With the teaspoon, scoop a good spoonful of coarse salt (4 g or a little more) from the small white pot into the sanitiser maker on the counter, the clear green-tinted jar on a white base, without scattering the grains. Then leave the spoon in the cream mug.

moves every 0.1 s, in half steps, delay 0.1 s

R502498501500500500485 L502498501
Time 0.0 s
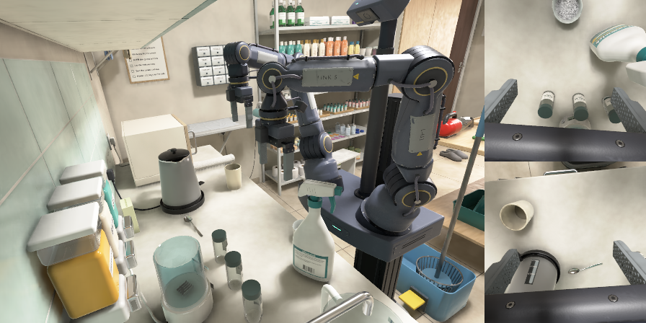C523 R496558471500600500543500410110e552516524 L517572401500600500543500410110e595517393

R495502490501492498500 L503486497
R482508476504480495468 L503468490
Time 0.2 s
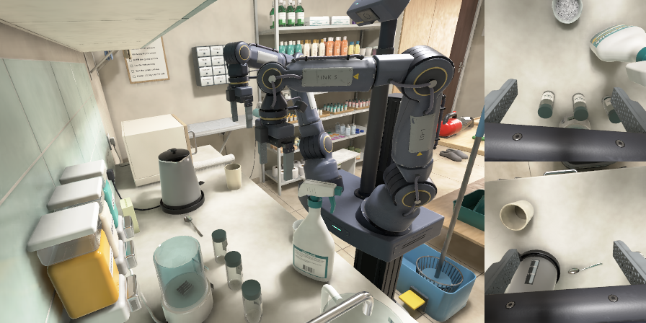C523 R495558471501600500546500411110e551516523 L517571400500600500543500410110e595517393

R468518460507464490500 L510454478
R456530444511448484460 L521448462
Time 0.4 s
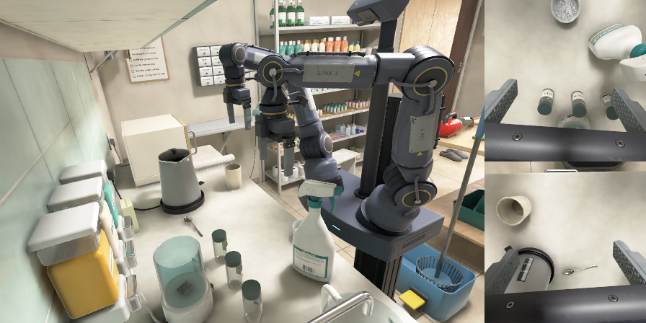C523 R491560466504600503557500418099e545516517 L518566398500600500543500410110e596517393

R451540438515440484466 L536452448
R451548438517438486468 L548462441
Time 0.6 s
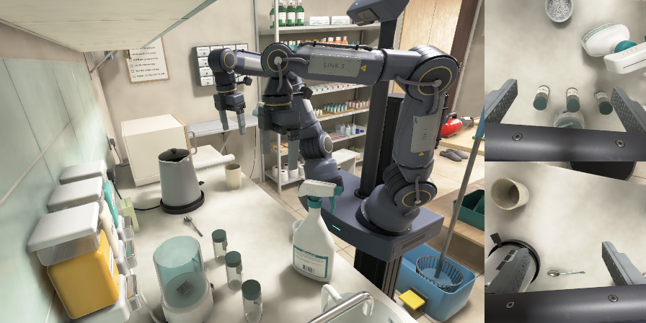C523 R486565460510599510574500433070e536519507 L521561393500600500543500410110e599516392

R455552439518438488500 L558472437
R455556441519438491484 L560478436
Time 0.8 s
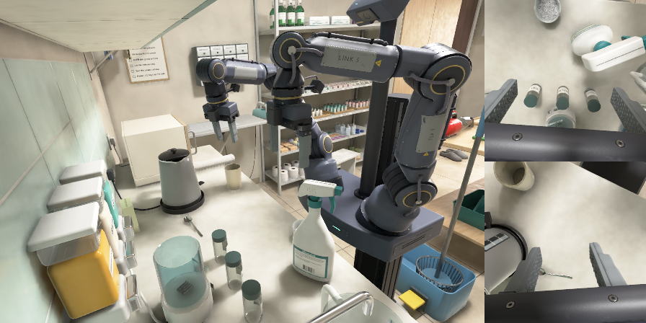C523 R480570453511598519587500452052e528524497 L527558386500600500543500410110e604516390

R453564441521436493500 L561486434
R452568442520436495490 L562492435
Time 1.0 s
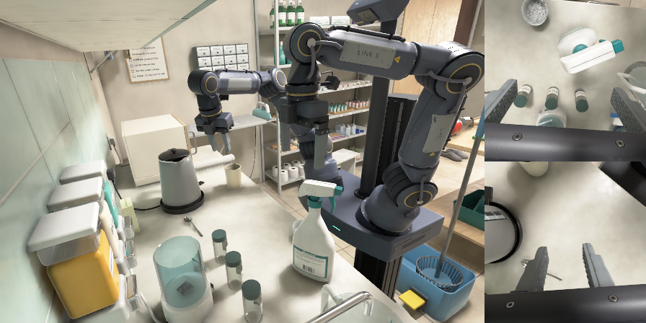C523 R475577446508595529597499474039e522530487 L534556378500600500543500410110e609516389

R453572445519440499500 L562494437
R455576447520442502500 L562494437
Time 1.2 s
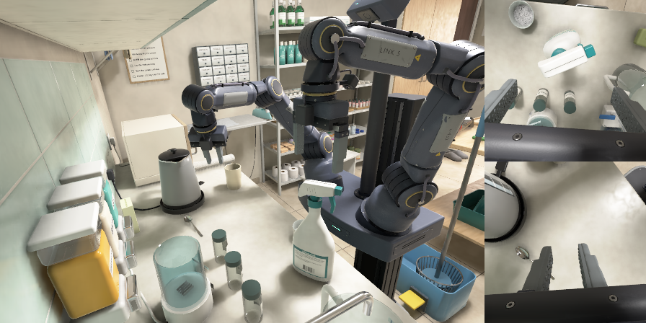C523 R470585440502593537600499496030e519535478 L540556371500600500543500410110e615516388

R454582449520444504500 L562498435
R458584452517446505500 L562502437
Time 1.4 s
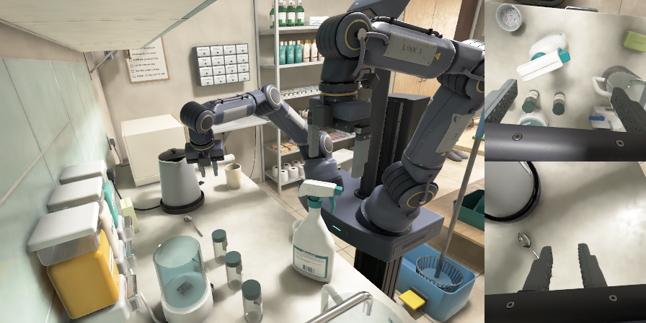C523 R465594434493589544598499518030e517542470 L547556364500600500543500410110e619516387

R460588457515452506500 L561502439
R464594465512456508500 L561502439
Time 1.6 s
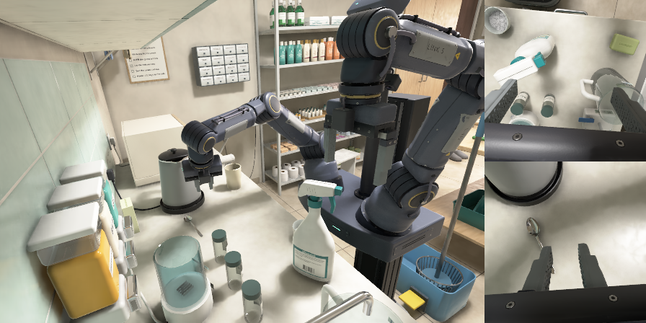C523 R460604429483586547593499536030e516547465 L554556357500600500543500410110e623516388

R469592470510464507500 L559502440
R476592476509472507500 L556502443
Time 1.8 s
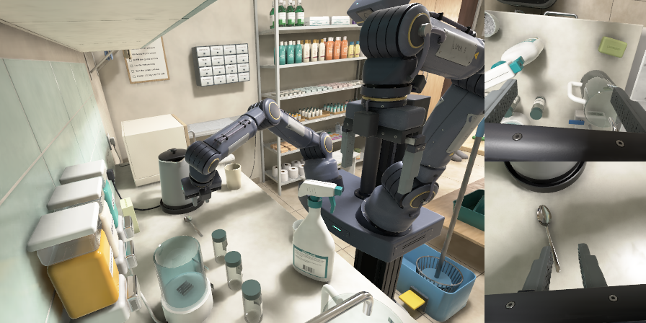C523 R457614426474584548587499548030e515551461 L560557350500600500543500410110e626516388

R482576484505480506500 L547502453
R489552495501488504500 L535502466
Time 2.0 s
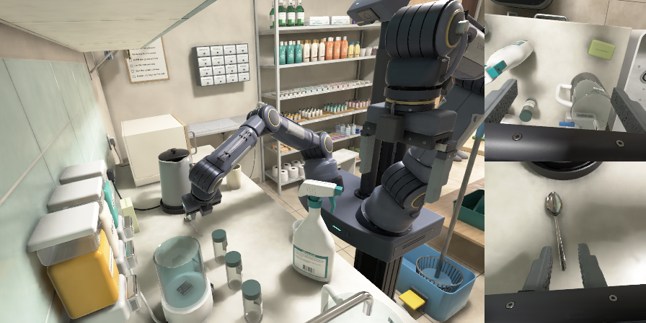C523 R455623423469582548583499555030e514555459 L565557344500600501543500410110e628516388

R496528501 L522500481
R499510502 L510498495
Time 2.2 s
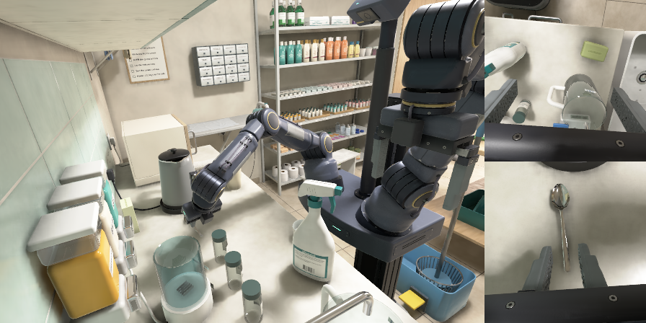C523 R454627423467582548582500557030e514556458 L568557342500600500543500410110e628516388

L502498501
hold
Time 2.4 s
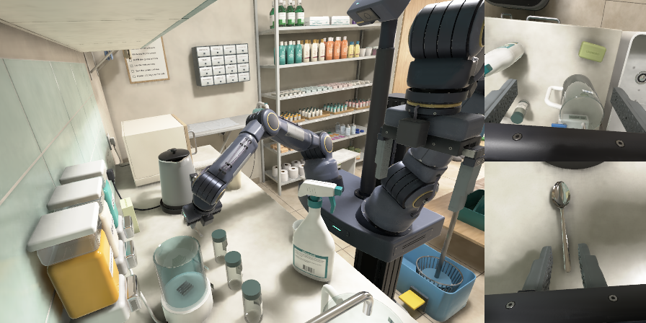C523 R454627423467582547582500557030e514556458 L568557341500600500543500410110e628516388

hold
L501498502
hold
R501498504
hold
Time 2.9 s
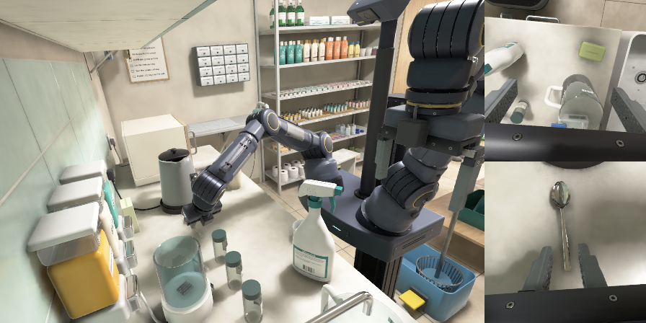C523 R454627423467582547582500557030e514556459 L568557341500600500543500410110e628516388

R503498505
hold
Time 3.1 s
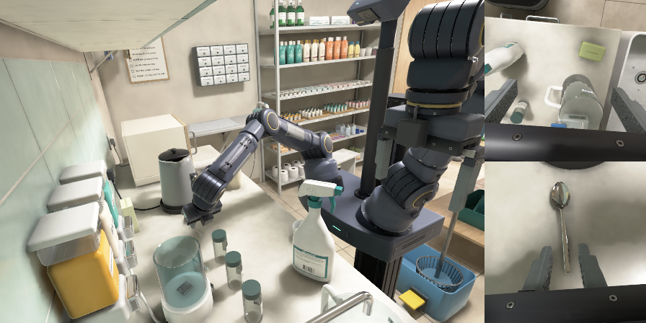C523 R454627423467582547582500557030e514555459 L568557341500600500543500410110e628516388

R501498502
R499502504500498500490
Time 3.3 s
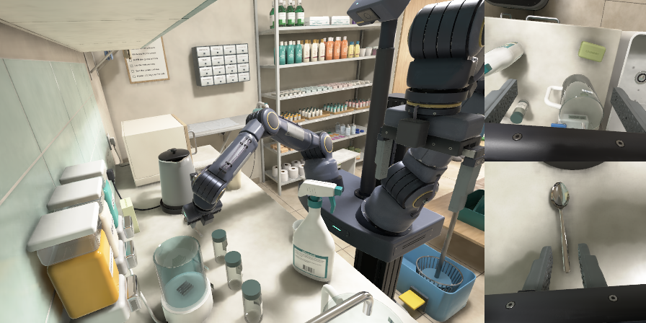C523 R454627423467582547582500557030e514555459 L568557341500600500543500410110e628516388

R493514510
R487524515500498500488
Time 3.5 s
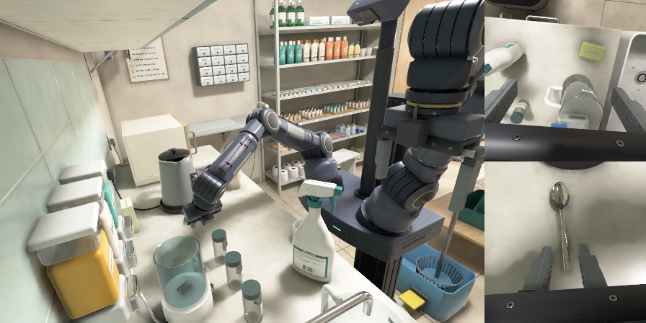C523 R454628424467582547582500558030e513556459 L568557341500600500543500410110e628516388

R487530517
R489526518500498500500
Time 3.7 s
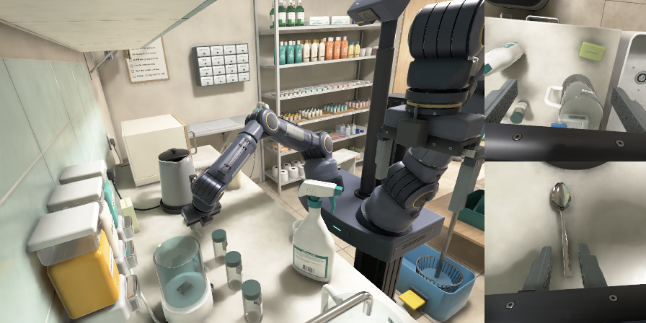C523 R452631425467582547582500558021e512557460 L568557341500600500543500410110e628516388

R491522516
R492518512
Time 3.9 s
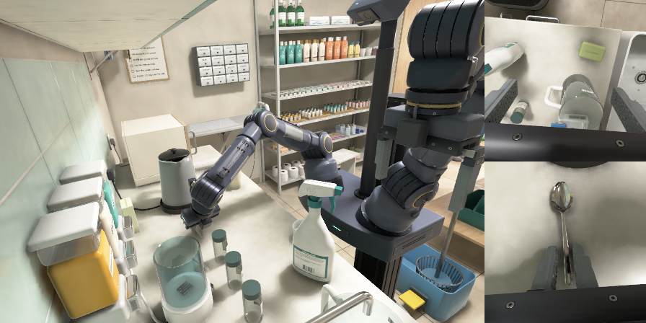C523 R451634427467582547581500558018e511557460 L568557341500600500543500410110e628516388

R495514511
R495508509
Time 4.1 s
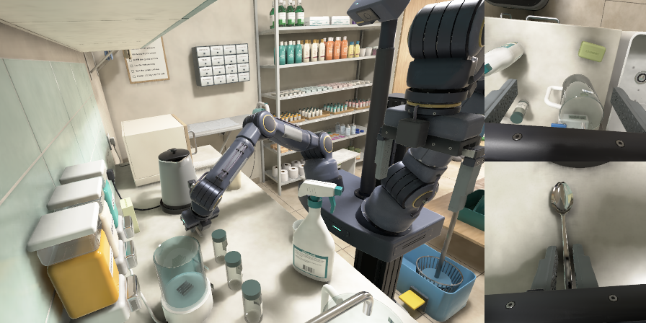C523 R450636428467582547581500558018e511558460 L568557341500600500543500410110e628516388

R498504508
hold
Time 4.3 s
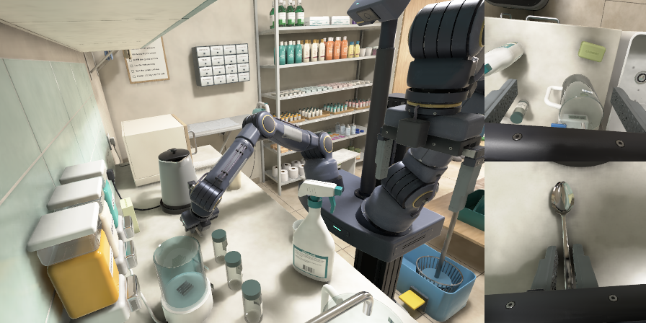C523 R450636428466582547581500559017e511558461 L568557341500600500543500410110e628516388

R498504506500500500483
hold
hold
